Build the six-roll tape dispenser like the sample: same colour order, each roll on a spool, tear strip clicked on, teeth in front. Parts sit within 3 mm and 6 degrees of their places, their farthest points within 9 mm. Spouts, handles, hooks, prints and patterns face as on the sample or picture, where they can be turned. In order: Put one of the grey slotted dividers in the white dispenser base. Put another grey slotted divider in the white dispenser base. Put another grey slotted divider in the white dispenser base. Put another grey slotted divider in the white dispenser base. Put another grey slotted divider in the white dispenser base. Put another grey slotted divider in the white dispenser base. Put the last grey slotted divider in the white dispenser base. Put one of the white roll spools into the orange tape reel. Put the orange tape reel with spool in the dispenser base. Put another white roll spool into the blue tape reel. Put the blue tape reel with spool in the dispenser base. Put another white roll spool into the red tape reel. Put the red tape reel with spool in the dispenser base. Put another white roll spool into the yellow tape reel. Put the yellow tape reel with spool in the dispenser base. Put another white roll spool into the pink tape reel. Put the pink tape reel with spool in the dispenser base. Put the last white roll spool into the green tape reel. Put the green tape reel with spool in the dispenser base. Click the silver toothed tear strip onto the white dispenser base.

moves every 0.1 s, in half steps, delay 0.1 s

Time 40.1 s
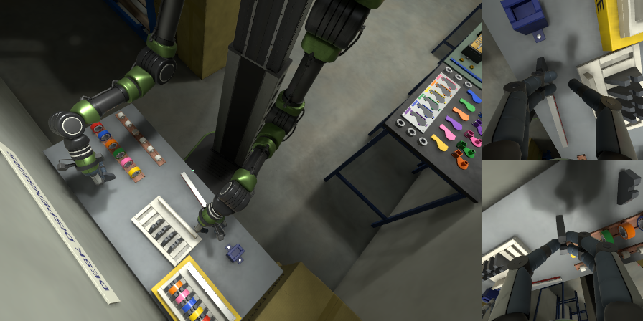C563 R419734337506600503458500591007t500488645i512512646m488513646e459680423 L517745298506599486407500463017t500518645i512483646m488483647e571688387

R608520421499470497500 L542516520500454500500
R608522421499470497500 L533518515500462500500
R608522421499470497500 L524518511498470499500
R607524422501470496500 L512514508498482499500
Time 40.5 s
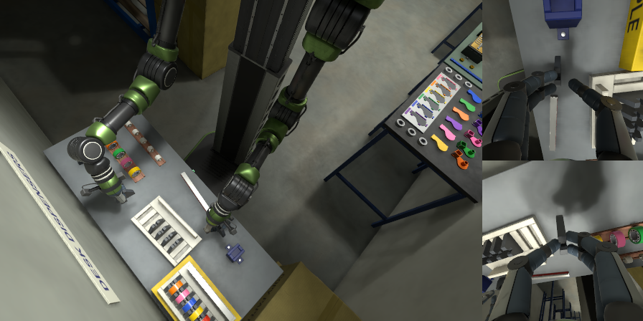C563 R438738323507600505442500582007t500488645i512512646m488513646e461677413 L523748301509599488420500440017t500518645i512483646m488483647e574688393

R605526426502472497500 L507506504
R592526434501474498500
R577524446501478498500
R548524467
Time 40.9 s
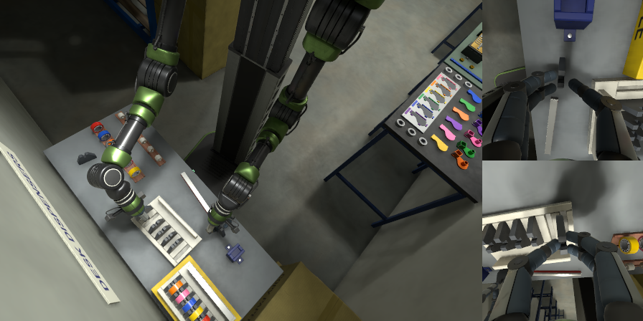C563 R455743309507599508429500571007t500488645i512512646m488513646e464670400 L525749301511599488423500436017t500518645i512483646m488483647e575688395

R523524487
R504520501t500506498i500493497m500493497
L498498503
R499502504498500499500
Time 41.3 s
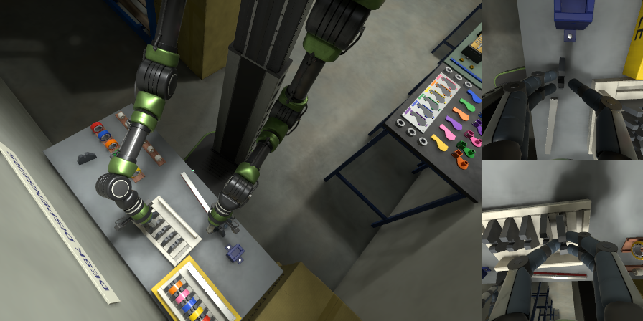C563 R460747306507599508426500568007t500488645i512512646m488512646e465664393 L525749301511599488423500436017t500518645i512483646m488483647e575688395

R501498503
hold
hold
hold
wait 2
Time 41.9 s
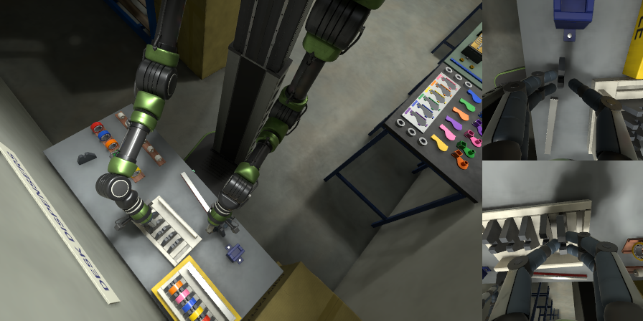C563 R460747306508599508426501568007t500488645i512512646m488512646e465664393 L524749301511599488423500436017t500518645i512483646m488483647e575688395

R499498504
R498498506
hold
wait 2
R498502506501500503500 L502506504500498500500
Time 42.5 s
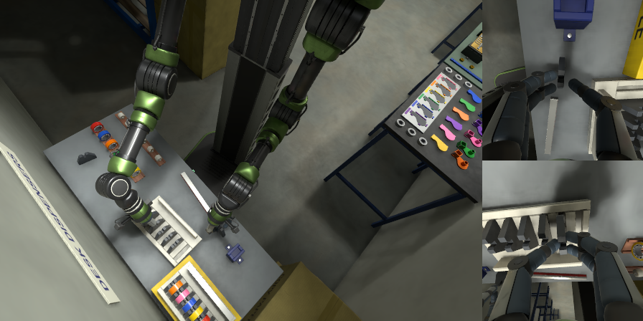C563 R459747307508599508426501568007t500488645i512512646m488512646e465665394 L524749301511599488423500436017t500518645i512483646m488483647e575688394

R499506509504500505500 L504512505
R499510509 L504522505
R498510503 L504526505500498500500
R496508499 L502526504
